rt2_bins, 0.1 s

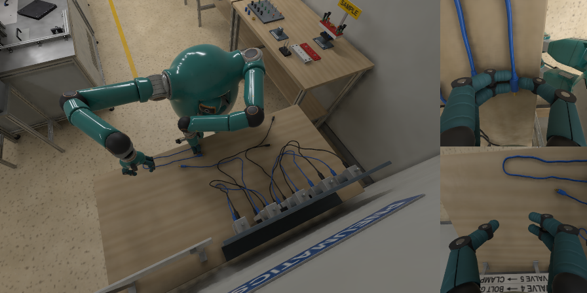R 345 -421 176, 1 0 -100, 0 100 0, 50, tips 0 -34 146, 12 33 147, -12 33 147. L 237 -149 1, 2 13 -99, -99 15 0, 9, tips 0 15 130, 12 -11 131, -12 -11 131. Base. Camera 750 -252 974, -42 20 -88, 40 92 2

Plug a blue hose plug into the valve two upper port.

0 128 128 128 128 128 128 153 128 128 128 128 128 128 128 128 128 128 128 128 128 128 128 255 128 124 126 128 131 126 128 130 127 128 128 128
